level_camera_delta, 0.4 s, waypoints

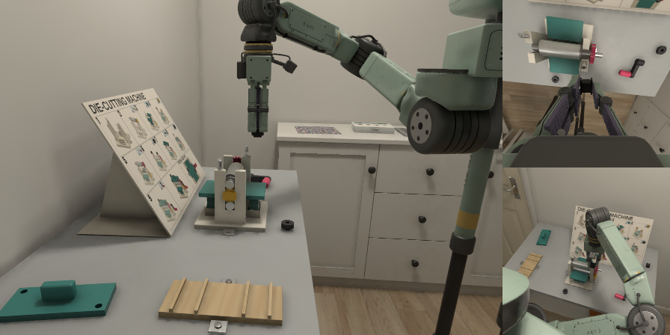R 16 131 819, 1 100 -1, -3 1 100, 20. Base. Camera 1118, 0 28 96, 100 -2 0

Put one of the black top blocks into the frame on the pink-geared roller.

R455527495501513500491 B500500500
